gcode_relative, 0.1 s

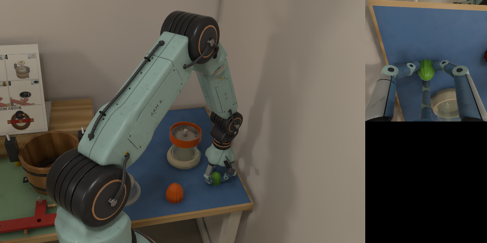R 268 -394 23, 0 0 -100, 47 88 0, 31, tips 0 -23 145, 20 12 145, -21 13 146. Base. Camera -492 -40 879, 77 -22 -60, -23 -97 6

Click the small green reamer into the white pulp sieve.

G91 G1 X0.0 Y0.0 Z7.0 A0.0 B0.0 C0.0 S15.6
M100 (thumb) 0.0 0.9 -1.3
M100 (middle) 0.5 -1.2 -0.5
